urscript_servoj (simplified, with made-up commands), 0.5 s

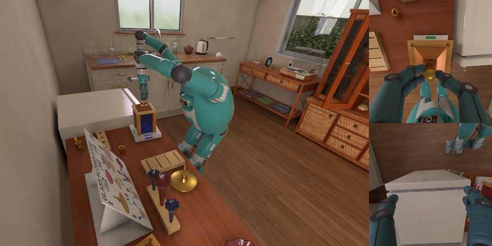R joints 101 119 -45 115 123 -111 -58, 324 -415 330, 0 0 -100, 0 100 0, 126, tips 0 -75 146, 12 74 147, -12 74 147. L joints 137 42 -83 89 -63 92 -21, 455 -10 268, -2 1 -100, -14 -99 -1, 17, tips 0 18 145, 12 -17 146, -12 -16 147. Torso joints 406. Base. Camera 818 1031 737, -47 -72 -51, -86 51 8
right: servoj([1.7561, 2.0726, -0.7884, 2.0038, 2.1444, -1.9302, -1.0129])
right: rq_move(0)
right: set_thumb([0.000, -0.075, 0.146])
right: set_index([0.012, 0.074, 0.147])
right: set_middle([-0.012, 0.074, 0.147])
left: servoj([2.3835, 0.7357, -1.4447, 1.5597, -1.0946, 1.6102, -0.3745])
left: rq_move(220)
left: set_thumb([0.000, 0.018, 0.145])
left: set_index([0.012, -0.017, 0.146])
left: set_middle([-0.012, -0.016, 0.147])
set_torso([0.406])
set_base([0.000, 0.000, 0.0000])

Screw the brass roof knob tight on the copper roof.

right: servoj([1.7568, 2.0726, -0.7875, 2.0031, 2.1449, -1.9313, -1.0129])
left: servoj([2.3027, 0.7170, -1.3176, 1.5731, -1.1881, 1.6995, -1.4931])
left: rq_move(250)
left: set_thumb([0.000, 0.003, 0.139])
left: set_index([0.012, -0.007, 0.143])
left: set_middle([-0.012, -0.005, 0.142])
set_base([0.000, 0.000, 0.0001])
